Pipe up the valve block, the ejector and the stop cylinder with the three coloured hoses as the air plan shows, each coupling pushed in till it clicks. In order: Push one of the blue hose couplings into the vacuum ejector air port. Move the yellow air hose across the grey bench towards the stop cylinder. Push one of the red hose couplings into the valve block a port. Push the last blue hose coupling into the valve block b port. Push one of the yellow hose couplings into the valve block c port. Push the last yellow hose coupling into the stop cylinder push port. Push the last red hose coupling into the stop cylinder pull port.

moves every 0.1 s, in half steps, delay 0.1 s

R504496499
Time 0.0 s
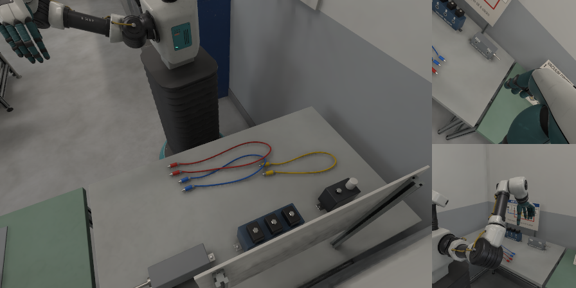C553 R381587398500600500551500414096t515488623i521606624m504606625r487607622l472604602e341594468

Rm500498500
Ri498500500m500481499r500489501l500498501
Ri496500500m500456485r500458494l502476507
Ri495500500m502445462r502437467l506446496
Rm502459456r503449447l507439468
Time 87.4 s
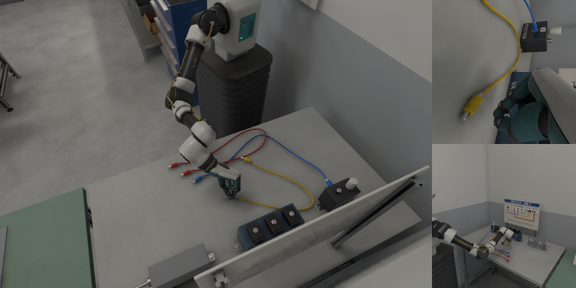C553 R511698339514577438598499521000t515543624i520551625m506545563r490543556l478542551e459673436

R520488502501526502500t501503498i498496497m500499504r500499504l501499503
R532486505500540503500t501489500i498510500m500498508r500498508l501498507
R536486507498550501500t501484500i498517500m500499507r500498506l500498505
R535488513498554501500i498516501l500499503
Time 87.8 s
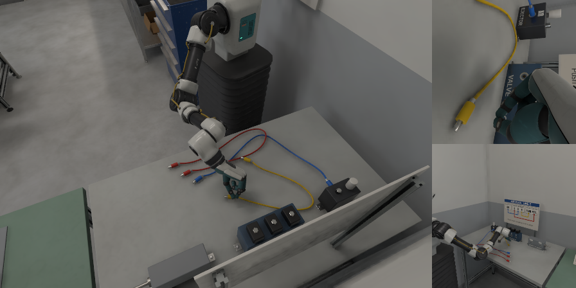C553 R515697339501578437600500501000t515538624i517555625m506543569r490541561l479540555e463677438

R533490517497556500500m500500502r500500502l500500502
R533490523497558500500m500500502
R531492527497560500500m500500502r500500502
R530492530497562500500m500500502r500500502l500500501
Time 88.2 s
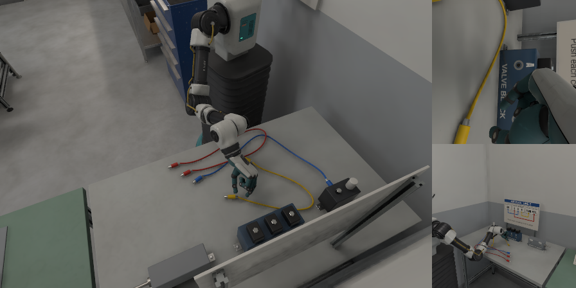C553 R521695343477577441593499462015t515526624i515568626m506543572r490541564l478539558e478687444

R530494532497562500500m500500502
R528496536498560501500
R528494539498560501500l501500501
R527496542500560500500
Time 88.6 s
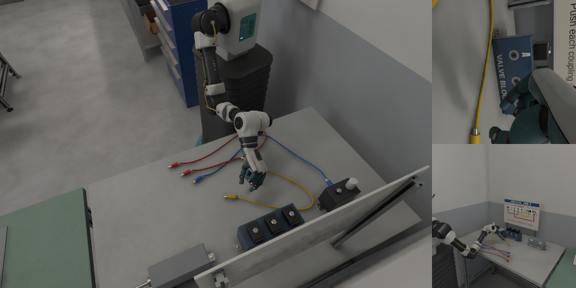C553 R526695349455577455569497428016t515525624i515569626m507543574r490541566l478539559e499692451

R527496542500560500500
R529498544500560503500
R528496546500560503500
R531498550498560501500
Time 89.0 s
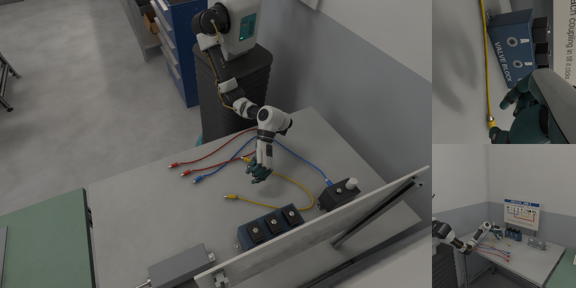C553 R531695358441577477533497406016t515525624i515569626m507543574r490541566l479539560e516690455

R529498551498560501500
R530498552498560501500
R529498554498558501500
R526500550498554501500
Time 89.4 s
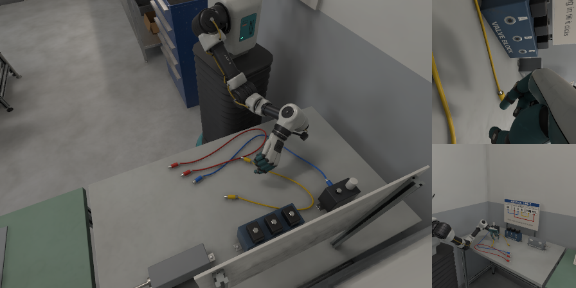C553 R536695368436577499497496400016t515525624i515569626m507543574r490541566l479539560e528684456

R523500546498546501500
R517496535498536501500
R512496526500526500500
R507496515500514500500
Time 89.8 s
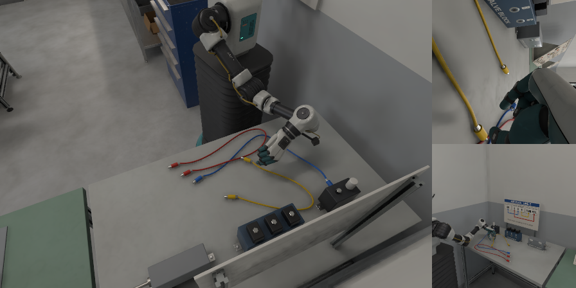C553 R541695378439577520463494407016t515525624i515569626m507543574r490541566l479539560e535678455

hold
hold
hold
R481512508t500501500i500497499
R461526512501500502500t500507499i501492498m500501499r500500499l500500499
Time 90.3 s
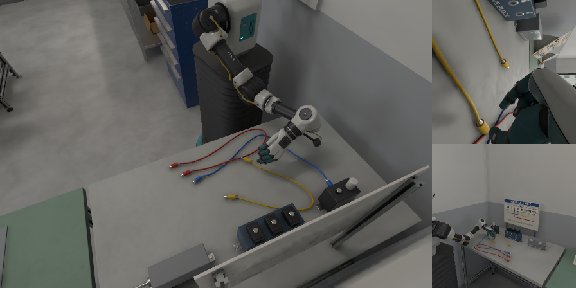C553 R541695379440577522459494409016t515525624i515569626m507543574r490541566l479539560e536676454

R449536516t500501500i500497500m500501500r500499500l500499500
R451532515t501507499i501493499m500500499r500500498l500500499
R467532513t500497501i500503501m500500501r500500501l500500501
R483530508t500505499i500496499m499500500r500500499l500500499
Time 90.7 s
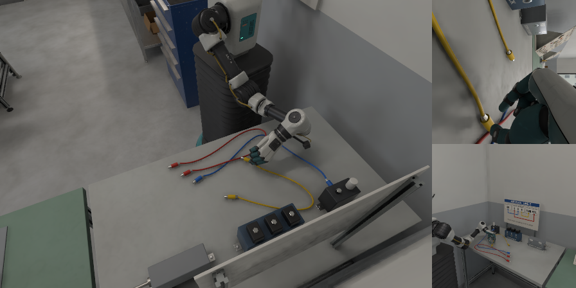C553 R532702382439576523459495409010t515529624i516563625m507544573r490540566l479539559e530684458

R495526504500500500500t499498501i499504501m500500501r500500501l500500501
R498520504t500503501i500498501
R499508506t500502501i500498501
R502504509t502500500i500499500
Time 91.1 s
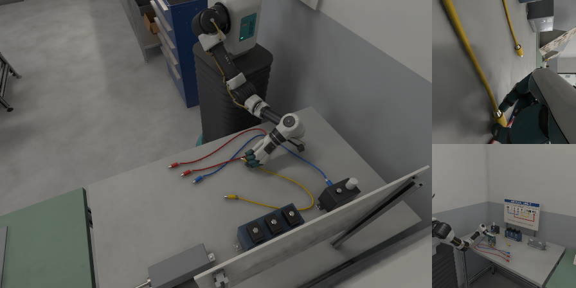C553 R530708382439576523459495409008t513531624i515564625m507543574r490540566l479539560e528686459

Rt503506499i501492498m500500499r500500499l500500499
Rt503512497i502486496m500500497r500500497l500500497
R501504504t504517495i503481494l501500497
Rm500500497r500500497
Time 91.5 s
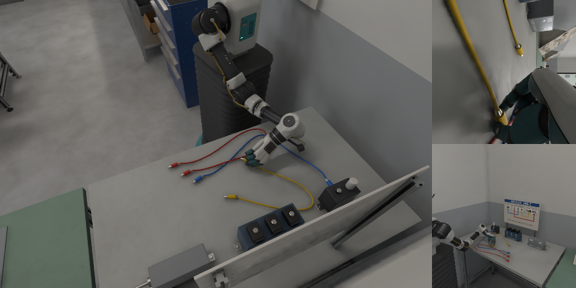C553 R530708383439576523459494409003t513534624i515561625m507543573r490540565l479539559e528687460

R501502504t504516495m500500497r500500497l501501498
R501498504m500500497l500500498
R501490504i503483494m500500497r500500497l500500498
R501476504m500500497r499500497l500500498
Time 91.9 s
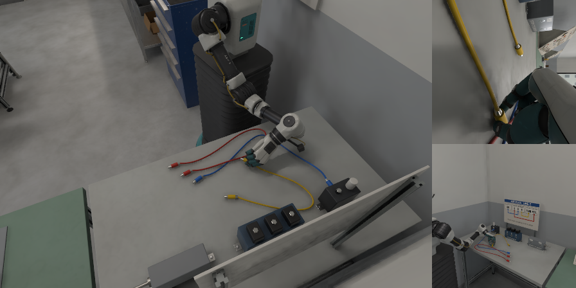C553 R530708383439576523459494409002t513536624i515561626m507544569r491540561l479540556e528687460

R501462504t502513496i502485495m500500497l500501498
R501456504t501508497i501491497m500500497r500501497l500501498
R501460504t501507498i501492498m500500497r500501498l500501498
R500474503m500501498
